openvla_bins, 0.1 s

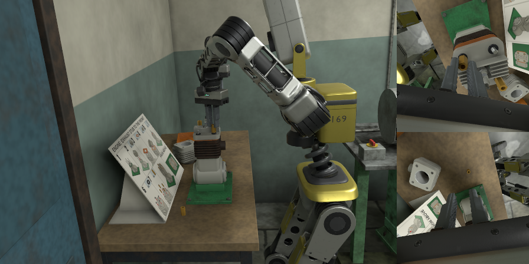R 79 -159 1511, 8 95 29, 96 1 -28, 22. L 52 -30 1255, 8 95 30, -80 -12 59, 16. Base. Camera 616, -8 -95 -30

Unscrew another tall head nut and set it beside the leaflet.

128 128 128 128 128 128 51 128 128 128 128 125 127 65 128 128 128
